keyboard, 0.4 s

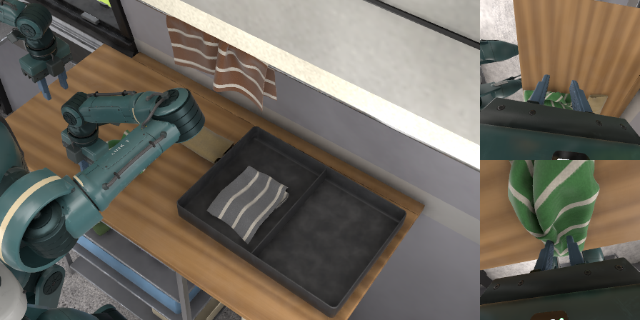R -359 1248 977, -5 100 -5, 79 1 -61, 26. L -448 1132 1143, 0 100 0, 68 0 74, 40. Base. Camera 1290, 0 78 63, 100 0 0

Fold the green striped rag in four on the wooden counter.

R> d2 r24 w2 i1 q6 l1 z4
